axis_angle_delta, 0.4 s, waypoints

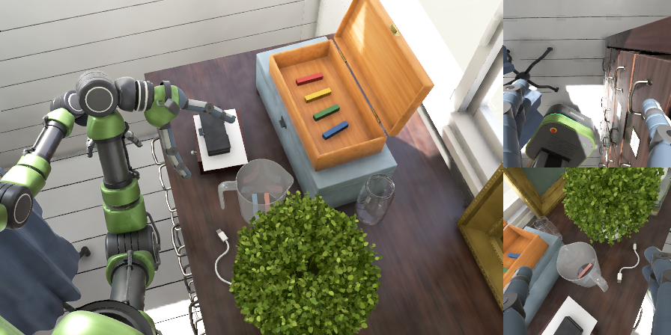R 548 -176 1218, -16 -78 -61, -92 34 -20, 126, tips 0 -75 146, 12 74 147, -12 74 147. L 721 222 753, 1 0 -100, 47 -88 1, 126, tips 0 75 145, 12 -74 147, -12 -74 147. Camera 3 -452 2152, 48 16 -86, 31 -95 0

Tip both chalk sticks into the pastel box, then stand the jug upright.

right position: 2.9 -1.3 -9.9; rotation: 0.05 0.44 0.90 25.1
left position: 0.0 0.0 0.0; rotation: 0.71 -0.70 -0.01 0.1
